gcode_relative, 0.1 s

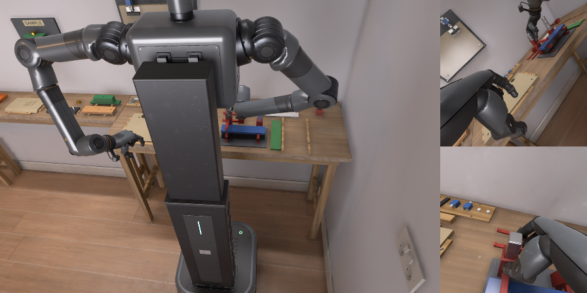R 402 -67 911, 4 40 -92, 97 -25 -7, 14, tips 16 24 123, 25 63 124, 6 45 64, -14 43 56. L 103 304 943, 30 -8 -95, -86 41 -30, 32, tips 17 -13 123, 26 -79 125, 6 -44 75, -13 -40 67. Base. Camera -735 -211 1772, 72 13 -68, 11 -99 -7

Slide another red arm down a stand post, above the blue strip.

T1 G91 G1 X0.7 Y-0.5 Z-0.7 A0.0 B0.0 C0.0 S0.0
